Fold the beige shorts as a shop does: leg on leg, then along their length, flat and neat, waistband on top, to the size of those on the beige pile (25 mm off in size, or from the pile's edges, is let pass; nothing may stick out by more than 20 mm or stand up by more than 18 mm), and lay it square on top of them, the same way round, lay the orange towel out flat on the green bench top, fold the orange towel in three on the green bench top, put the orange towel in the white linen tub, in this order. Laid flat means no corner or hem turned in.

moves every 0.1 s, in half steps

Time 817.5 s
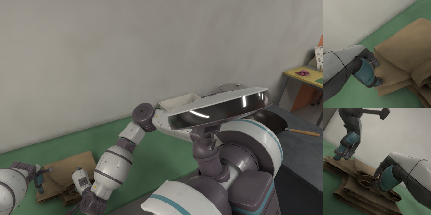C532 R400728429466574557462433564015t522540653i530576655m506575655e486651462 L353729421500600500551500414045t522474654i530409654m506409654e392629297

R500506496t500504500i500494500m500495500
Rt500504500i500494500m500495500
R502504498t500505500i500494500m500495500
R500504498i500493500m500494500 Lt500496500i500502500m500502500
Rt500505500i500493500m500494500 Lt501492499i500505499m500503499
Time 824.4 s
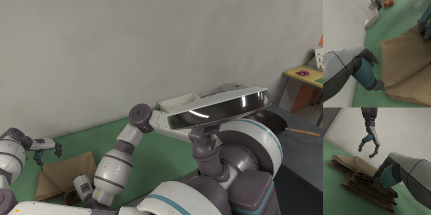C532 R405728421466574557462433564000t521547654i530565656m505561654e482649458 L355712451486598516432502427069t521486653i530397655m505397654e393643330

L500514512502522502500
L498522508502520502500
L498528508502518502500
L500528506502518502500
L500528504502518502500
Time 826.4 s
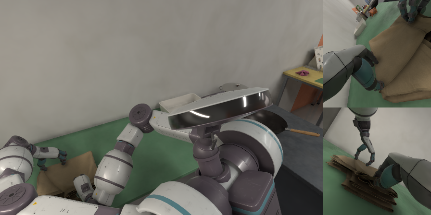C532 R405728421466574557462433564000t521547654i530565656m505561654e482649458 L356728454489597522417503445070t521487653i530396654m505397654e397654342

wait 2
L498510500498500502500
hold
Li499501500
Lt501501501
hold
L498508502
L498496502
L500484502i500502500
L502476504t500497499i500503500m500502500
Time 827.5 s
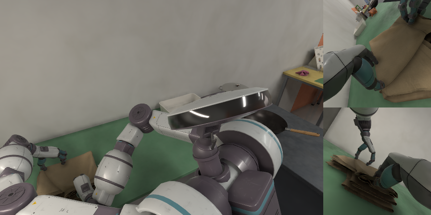C532 R405729421466574557462433564000t521547654i530565656m505561654e482649458 L356727454488597521416502445071t522488654i529397654m505397654e397653342

L506472504t500492499i500505500m500503500
L508472506t500488499i500507500m500505500
L510474506t500492500i500506500m500505500
L520478510t499506500i501495500m500497500e496482494
L530480514e496482492
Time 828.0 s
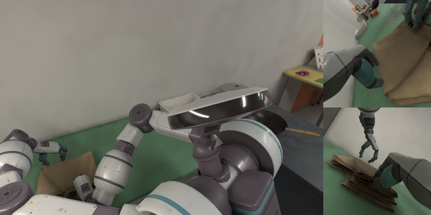C532 R405729421466574557462433564000t521547654i530565656m505561654e482649458 L358720456488597521417501445056t522479653i529404654m506401655e396649340

L544482521e496486494
L552482525e498488494
L556488527e498490498
L556492527e500492500
L554498525e500496502
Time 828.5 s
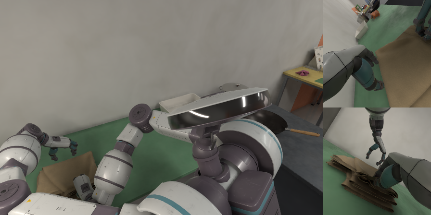C532 R405729421466574557462433564000t521547654i530565656m505561654e482650458 L371716462488597521417501445070t521487653i530397654m505397654e395646339

L552500525e502498500
L552508523e502502504
L550508523e502502506
L540508517e502502506
L528510512
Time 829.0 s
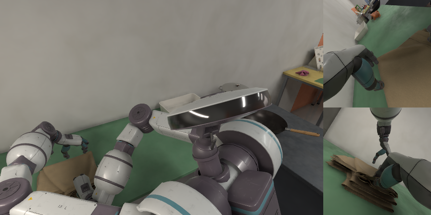C532 R405729421466574557462433564000t521547654i530565656m505561654e482650458 L384718468488597521417501445070t521487653i530397654m505396654e396646341

L514510506
L504514502
L498514500
L500516500
L500520498
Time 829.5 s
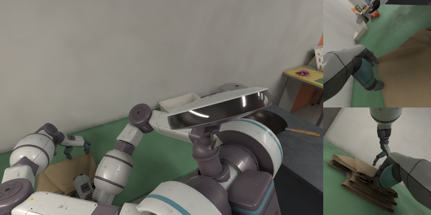C532 R405729421466574557462433564000t521547654i530565656m505561654e482649458 L386721469488597521417502445070t521487653i530397654m505396654e396648341

L500520500
L500520500
L500518500
L500518500
L500518500
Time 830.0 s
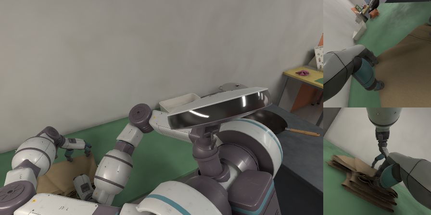C532 R405728421466574557462433564000t521547654i530565656m505561654e482649458 L386726469488597521417502445070t521487653i530397654m505396654e397651342

L500516500e500502504
L498514498t501501500
L500510498i499500500
L500510498
hold
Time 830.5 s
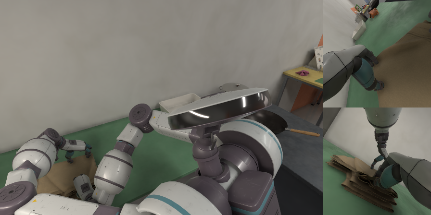C532 R405728421466574557462433564000t521547654i530565656m505561654e482650458 L386728469488597521417502445070t521487653i529397654m505397654e397652342

Lm501500500
Lt502501501
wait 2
Li501500501
Lt502501500
hold
Rm502491495 Li500499500
R498498504t503527489i499482492m502496496e506504506
R494494508t501515496i500492497m501500499e510508510
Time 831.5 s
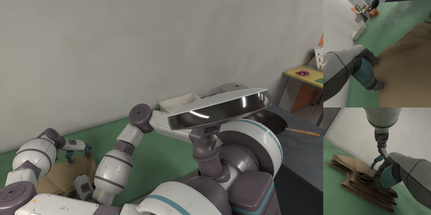C532 R405728421466574557462433564000t521547654i530565656m506562654e482650458 L386728469488597521417502445070t521487654i530397655m506397654e397651342

R494492508t500502499i500503499m500506500e510508512 Lt502502500
R496492506t500503500i500500499m500504501e506506508
R498494504t500499499i499504498m500507500e504502506 Lm499500501
Rt500500499i499500498m500504500
R500498500t500497499i499504498m500507500
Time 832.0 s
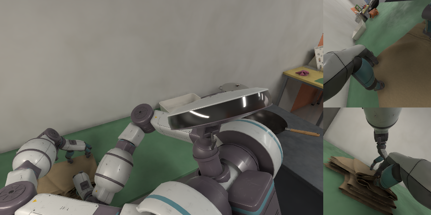C532 R404727422466575557462433564001t521548654i530569655m506569654e484651460 L386728469488597521417502445070t521487653i530397655m506396655e397651342

R502498496498500498500i500502499m500502500 Lm500501500
R504498492496500496500t501494500i500505500m500503501 Lt502501499i500499499
R506500488496500498500t500496500i500503501m500501500
R508500486496500498500t500494500i500505501m500505500e496490496
R508500484496500498500t500498500i500502501m500503500e490480492 Lm501500499
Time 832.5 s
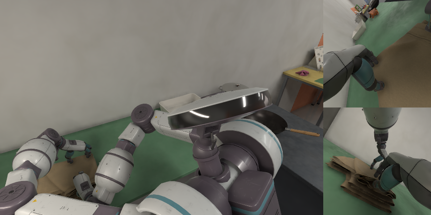C532 R406726420467577555461436566012t521541653i529575654m506574654e484651460 L386728469488597521417502445070t521487652i530397654m505397655e397652342

R508498484496500496500t500495500i500504500m500505500e490482490 Lm501499499
R510500482494500496500t500493500i500507500m500507500e494488494 Lt502501501i501500501
R508492486492500496500
R506490488488500494500
R506482490486500492500
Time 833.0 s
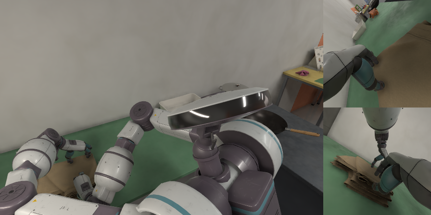C532 R408725416469580551459440569028t521534653i529582654m506582654e483647460 L386728469488597521417502445070t521487653i530397655m506397654e397651342

R506474490486500490500
R506468490486500490500e510482516 Lm500500501
R504468490486500492500e510480516
R502480492
hold
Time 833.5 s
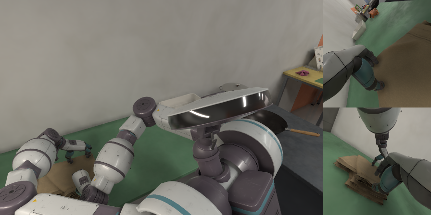C532 R410718413476588540455453576029t521533653i530583654m506583654e486644464 L386728469488597521417502445070t522487653i530397655m506397655e397651342

Lm499500500
Li500499500
R500500502
Lt502501501
Lm500499500
R500502504
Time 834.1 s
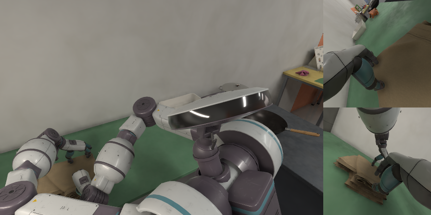C532 R410718413476588541455453576029t521533653i530583654m506583654e486644464 L386728469488597521417502445070t521487654i530397655m505397655e397651342

Lt502501500
Lm501500500
R498500500
hold
R490502496496500498500t500496500i500504500m500504500 L498502498
R478504486490500494500 L496488498
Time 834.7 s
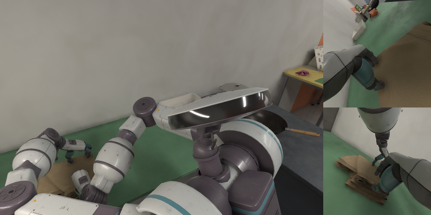C532 R409718412477589539455455577033t521532653i530585654m506585654e486644464 L386727469488597521417502445070t522487654i530396655m506396655e397651342

R468506479486500492500 L494476496i500500499
R466506479484500492500t501495500i500504500m500504500e492508488 L490470494i500501500
R472506482484500492500t501497500e494504492 L488474492t499501500
R476504484484498492500t500494500i500506500m500506500 L486480494t498500500
R478508486486498492500t500498500i500502500m500502500 L482488490
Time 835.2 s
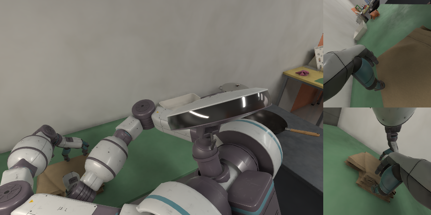C532 R402720407484595526451469582045t521525653i530591654m506591654e485646462 L383721467488597521417502445071t522488654i530397655m506396655e396649340

R480510488488500494500t500495500i500504500m500504500 L472494486
R484512488490500494500t500498500i500502500m500502500 L458498477e498496490
R486512490490500494500t500495500i500505500m500505500 L446500469e498496490
R488512494490500496500t500498500i500502500m500502500 L439498465e498498488
R492514496490500496500t500495500i500504500m500504500 L437502463e498504490
